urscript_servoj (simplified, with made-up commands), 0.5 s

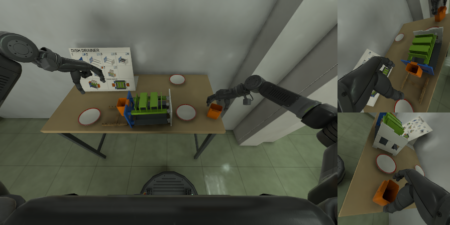R joints 70 56 -82 78 112 -54 -57, 516 -292 97, 0 0 -100, 41 91 0, 86, tips 15 -4 124, 24 97 125, 6 97 125, -10 40 66, -22 39 60. L joints 58 66 -35 101 86 -79 -8, 482 343 292, 0 0 -100, -82 57 0, 84, tips 15 3 125, 23 -96 126, 7 -96 125, -10 -40 66, -21 -39 60. Torso joints 306. Base. Head 0 52. Camera 82 0 628, 59 0 -81, 0 -100 0
right: servoj([1.2291, 0.9823, -1.4226, 1.3575, 1.9526, -0.9494, -1.0025])
right: rq_move(26)
right: set_thumb([0.015, -0.004, 0.124])
right: set_index([0.024, 0.097, 0.125])
right: set_middle([0.006, 0.097, 0.125])
right: set_ring([-0.010, 0.040, 0.066])
right: set_little([-0.022, 0.039, 0.060])
left: servoj([1.0148, 1.1500, -0.6041, 1.7567, 1.4961, -1.3790, -0.1408])
left: rq_move(33)
left: set_thumb([0.015, 0.003, 0.125])
left: set_index([0.023, -0.096, 0.126])
left: set_middle([0.007, -0.096, 0.125])
left: set_ring([-0.010, -0.040, 0.066])
left: set_little([-0.021, -0.039, 0.060])
set_torso([0.306])
set_base([0.000, 0.000, 0.0000])
set_head([0.0007, 0.9060])

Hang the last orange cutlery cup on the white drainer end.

right: servoj([1.1911, 0.9657, -1.4177, 1.3292, 1.9536, -0.9241, -1.0349])
right: set_index([0.023, 0.097, 0.125])
right: set_little([-0.021, 0.039, 0.060])
left: set_ring([-0.010, -0.040, 0.065])
set_base([0.000, 0.000, 0.0001])
set_head([-0.0006, 0.9040])
